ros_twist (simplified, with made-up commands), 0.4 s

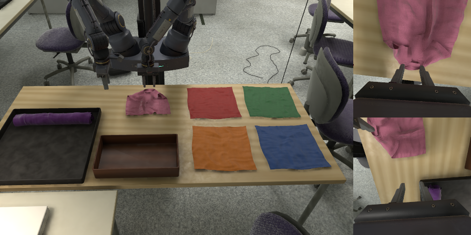R 460 -195 152, 0 0 -100, 100 0 0, 38. L 340 0 61, 0 0 -100, 4 -100 0, 40. Base. Camera 1567 88 927, -74 4 -67, 4 100 1

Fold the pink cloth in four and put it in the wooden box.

right_twist: {linear: {x: 0.003, y: 0.021, z: -0.013}, angular: {x: 0.00, y: 0.00, z: 0.00}}
right_gripper: {position: 0.035}
left_twist: {linear: {x: 0.028, y: 0.019, z: 0.015}, angular: {x: 0.00, y: 0.00, z: 0.29}}
left_gripper: {position: 0.037}
cmd_vel: {linear: {x: 0.000, y: 0.000}, angular: {z: 0.000}}
